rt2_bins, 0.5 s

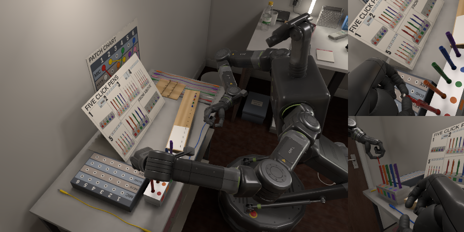R 375 112 855, 3 89 -45, 86 20 46, 4, tips 17 33 106, 18 61 108, 6 43 74, -10 40 66, -21 39 60. L 586 442 961, 4 -5 -100, -59 80 -7, 0, tips 17 -36 106, 19 -54 108, 7 -45 65, -10 -42 58, -22 -41 52. Base. Camera 442 915 1695, 10 -71 -70, -99 -14 0

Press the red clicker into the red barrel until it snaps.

0 128 128 128 128 128 128 244 128 128 128 128 128 128 128 128 128 128 128 128 128 128 128 128 128 111 128 127 128 253 128 129 129 128 127 129 128 128 129 128 128 129 128 128 128 128 128 128
